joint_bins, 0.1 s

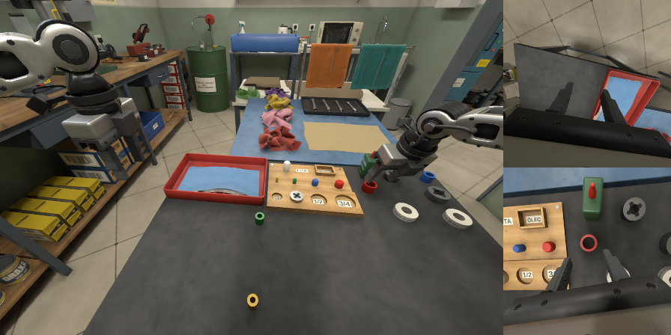R joints 107 60 -120 89 -88 61 25, 526 -365 75, 27 2 -96, 6 -100 0, 57. L joints 103 55 -90 102 100 -99 -48, 437 253 192, 0 -1 -100, 99 -10 0, 50. Torso joints 373. Base. Head 0 39. Camera 126 0 437, 78 0 -63, 0 -100 0

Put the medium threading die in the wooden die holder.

126 131 129 118 132 126 113 132 128 128 128 128 128 128 128 117 128 128 128 128 128 128
